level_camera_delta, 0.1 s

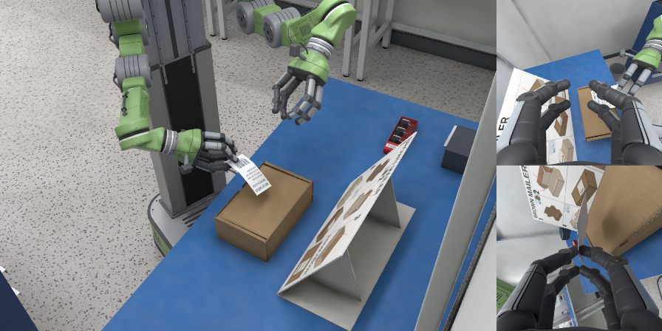R -92 984 1022, 90 42 9, -42 91 -4, 0, tips 18 -6 146, 18 6 146, -18 6 147, -18 -6 146. L 49 821 986, -47 60 -65, -71 19 68, 27, tips 19 22 147, 18 -22 147, -18 -21 147, -18 22 147. Base. Camera 1180, -4 71 71, 100 5 0

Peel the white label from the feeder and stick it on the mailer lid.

R520518475500500500500t500505498i500494497m500491496r500509496 L494539496503491502491t500495500i500505500m500505500r500495500 B500500500
